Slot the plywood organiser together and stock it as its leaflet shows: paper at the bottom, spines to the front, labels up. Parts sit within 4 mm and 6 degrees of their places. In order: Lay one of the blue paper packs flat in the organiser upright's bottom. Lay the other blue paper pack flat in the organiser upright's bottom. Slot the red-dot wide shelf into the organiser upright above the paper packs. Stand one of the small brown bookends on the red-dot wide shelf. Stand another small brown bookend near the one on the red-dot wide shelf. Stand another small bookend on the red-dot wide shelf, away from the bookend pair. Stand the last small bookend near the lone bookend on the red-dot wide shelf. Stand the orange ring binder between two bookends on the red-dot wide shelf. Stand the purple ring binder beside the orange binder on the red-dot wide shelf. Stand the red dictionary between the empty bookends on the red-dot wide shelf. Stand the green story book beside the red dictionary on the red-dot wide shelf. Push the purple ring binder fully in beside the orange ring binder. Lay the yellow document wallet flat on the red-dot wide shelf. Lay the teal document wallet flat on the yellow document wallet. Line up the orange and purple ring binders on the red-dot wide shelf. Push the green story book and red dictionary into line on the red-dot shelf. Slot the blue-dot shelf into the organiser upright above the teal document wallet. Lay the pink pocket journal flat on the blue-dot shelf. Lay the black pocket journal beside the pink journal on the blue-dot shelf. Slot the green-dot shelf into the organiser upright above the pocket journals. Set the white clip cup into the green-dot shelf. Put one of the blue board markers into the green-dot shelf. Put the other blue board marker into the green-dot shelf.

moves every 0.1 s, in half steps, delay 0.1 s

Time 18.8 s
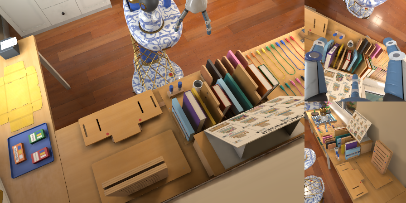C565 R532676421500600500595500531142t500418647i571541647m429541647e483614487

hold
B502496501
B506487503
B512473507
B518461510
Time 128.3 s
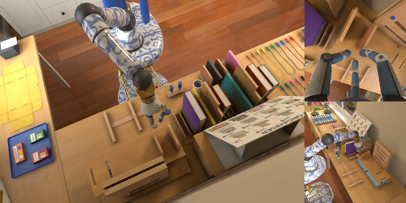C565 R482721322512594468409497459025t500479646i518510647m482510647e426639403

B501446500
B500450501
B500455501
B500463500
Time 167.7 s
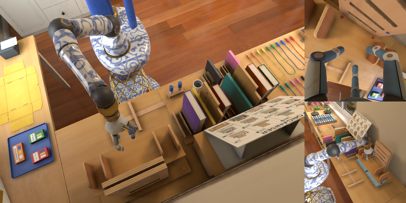C565 R453715303510593464408495460062t500461647i534520647m466519647e400644392

B499551501
B500547500
B500539500
B500530500
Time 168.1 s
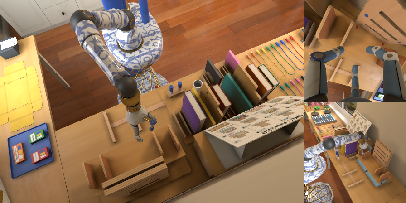C565 R471715310510593464408494460062t500461647i534520647m466519647e420644400

B499518500
hold
hold
hold
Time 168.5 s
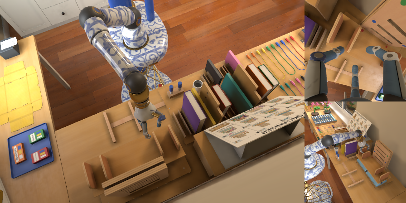C565 R479715314510593464408494460062t500461647i534520647m466519647e428644404

hold
hold
hold
hold
hold
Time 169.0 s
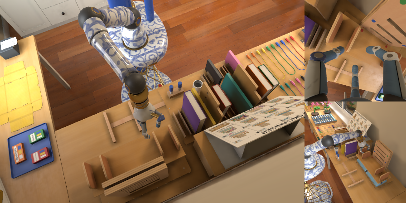C565 R478715314510593464408495460062t500461647i534520647m466519647e428644404

R504500500
R517500501
R540498504
R565498506502498501500
R589498510504498502500
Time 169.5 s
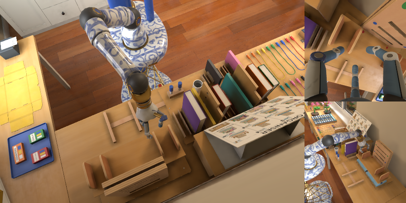C565 R482715314510593464408495460062t500461647i534520647m466519647e430644403

R614498518e564510473
R635494529501500503500e576512474
R651494542501498503500
R666494555501498503500
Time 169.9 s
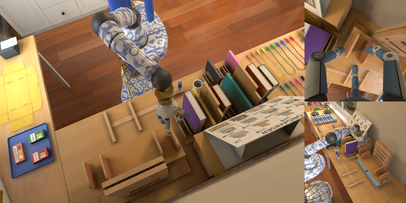C565 R505714318509594466409494459062t500461647i534520647m466519647e443646397

R676494572
R680494589499500502500e621516501
R680492609497502503500e625518514
R674492623e627516528
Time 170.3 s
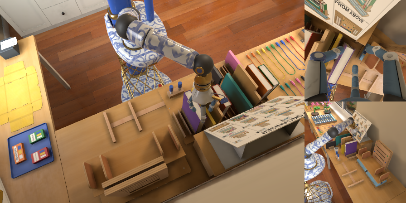C565 R541713332507594466409492459062t500461647i534520647m466519647e467648396

R665490639496500500500e623514543
R650490648494500500500e616512555
R633490652492502499500e607512565
R615490653493502497500e595512568
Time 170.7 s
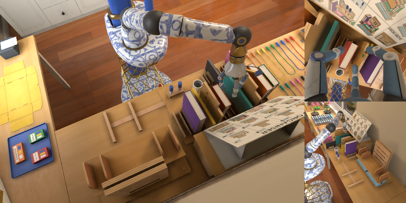C565 R572711356505593463409489460062t500461647i534520647m466519647e494652404

R596490647493502497500e581512569
R579492637493502495500e569510568
R561494623495502496500
R544494601495502496500
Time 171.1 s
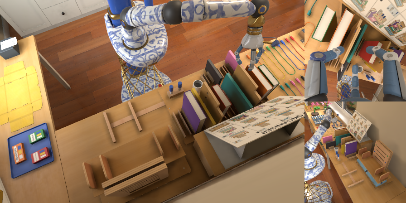C565 R597709390506590457408488463062t500461647i534520647m466519647e512654419

R530494578
R520496554496500498500
R510498528
hold
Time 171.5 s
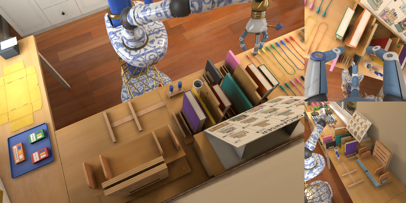C565 R605708408507589454407489464062t500461647i534520647m466519647e519655429

hold
hold
R500498500
R501500492
R504508471498500499500
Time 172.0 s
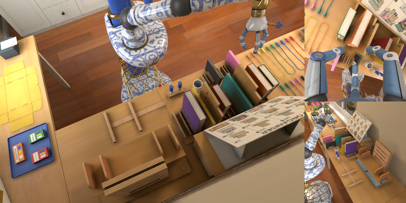C565 R605708409507588454407489464062t500461647i534520647m466519647e519655429

R507522457498502499500
R507538457
R506550466
R505556467
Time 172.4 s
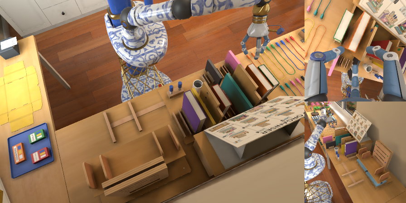C565 R606712402507588453407489465062t500461647i534520647m466519647e520659427

R504556469
R504558469
R504554469
R504550471
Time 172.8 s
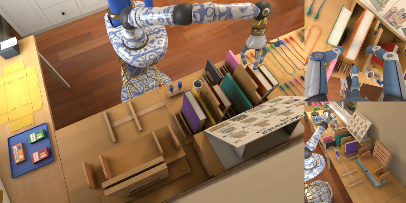C565 R607724395507588453407489465062t500461647i534520647m466519647e521664424

R503542477
R503536482
R502526486
hold
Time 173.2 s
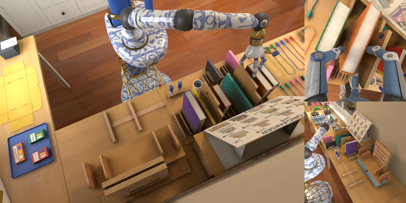C565 R608734390507588453407489465062t500461647i534520647m466519647e522669421

R501502498
Rt500502500i498499500m502499500
hold
Rt500509498i489493497m512494497
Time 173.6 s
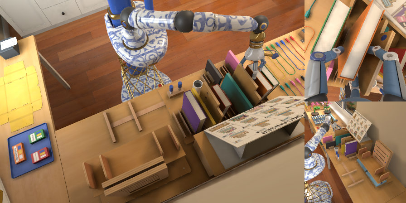C565 R608736389507588453407489465060t500462647i533519647m467519647e523670421

Rt500503500i497498500m503498500
Rt500507499i492495498m508495498
Rt500500501i502501501m497501501
Rt500499501i500500501m500500501
Rt500505499i496497499m505497499
Rt500512496i486492495m515491495
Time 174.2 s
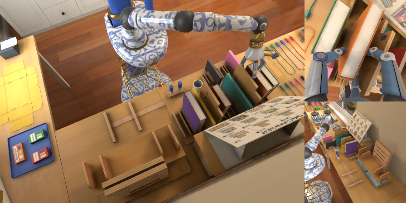C565 R608736389507588453407489465049t500466647i528516646m473516646e523670421

Rt500517494i481489491m520489491
Ri485490493m515490493
Rt500522491i485486491m515486490
Ri490486493m510486493
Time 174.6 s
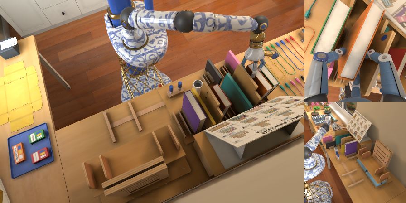C565 R608736389507588453407489465034t500468646i517514643m484514643e523670421

Rt500526490i488484492m512484492
Rt500527489i487483491m513482491
Rt500526489i487482491m513481490
Rt500526490i488481491m512481490
hold
Rt500526489i490481491m511481490
hold
Rt500527489i491481491m510481491
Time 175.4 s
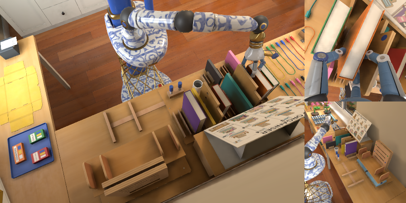C565 R608736389508588453407489465031t500467646i515512643m485512644e522670421

hold
R498498499i492481492m509481492
hold
Ri493481492m508480491
hold
Rt500528488i494480492m507480491
hold
R497492501i495480493m506480492
R495478507501500498500
R493464510502496494500t500528489i482487487m518487487
R492458509502494490500
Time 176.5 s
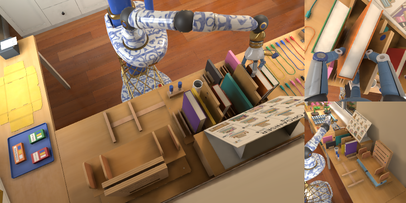C565 R608734390508588454407490465031t500466646i516511644m485511644e522669420

R492454503503494488500
R486444496504496491500i489485491m510485491
R483438495i493485493m507485493
R486442496
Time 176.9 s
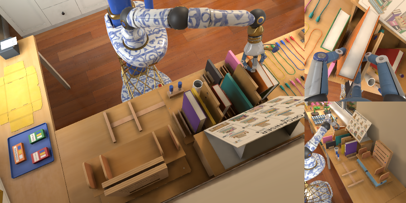C565 R607725390516588456408497460025t500467646i508512641m493512640e515661417

R494456500i494484493m506484494
R498476499500500500500
hold
Ri495483494m504483494
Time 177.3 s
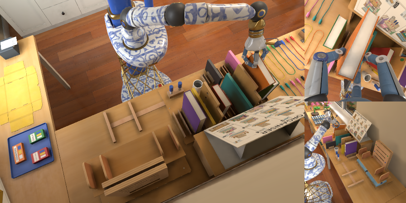C565 R605716390517589457408498460025t500467646i508512641m493512640e513657417

hold
hold
R500470506498496499500
R501440513498492499500t500528488i496483493m503483494
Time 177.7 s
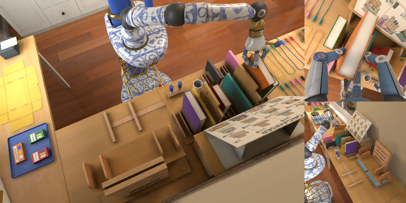C565 R605716390517589457408498460025t500467647i509512641m493511640e513657417

R500414520501490498500
R500400520501488498500i497483494m502483495
R495392517500484500500
R489388515498484499500
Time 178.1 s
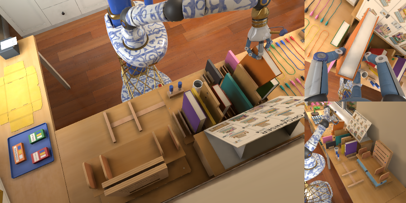C565 R605703393519589458411498455025t500466647i509511641m493511641e511652420

R478390506498482499500i498482495m501483495
R467394495500480500500
R450406479500480500500
R436420466500478500500i499482494m500483495
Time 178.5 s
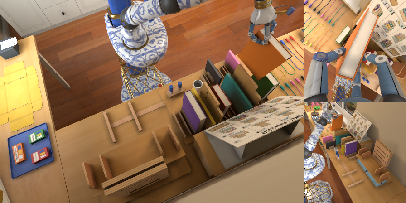C565 R602678395525589462418498442025t500466647i509511642m492511641e507645424

R422438454497478501500
R414456446497480501500i501482495m499483496
R410474440500484500500e405476458
R408484440500486500500
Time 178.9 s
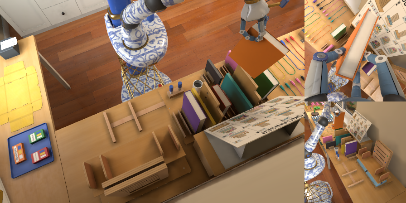C565 R587665386531589465428498430025t500466647i509511642m492511641e491637418

R407492437500490500500
R410496436499492502500t500530487i501481495m498482496
R410500436
R410504436
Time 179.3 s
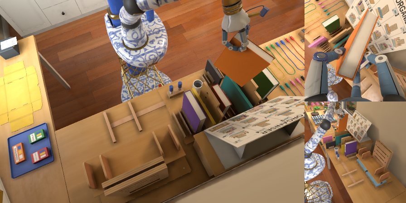C565 R567663372533589468434498425025t500466647i509511642m492510641e471633411

R410504436500504500500
R413504435500508500500
R412504435500512500500
R412504435500516500500
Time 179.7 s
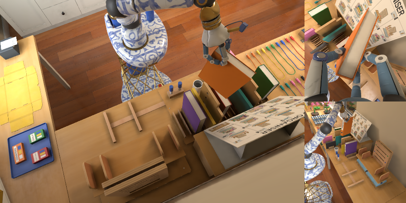C565 R549664359533589468433498426025t500466647i509511642m492510641e456633409

R413504435500518500500
R414504436499522502500
R413506433499526502500i502482496m497482497
R413506433500528500500
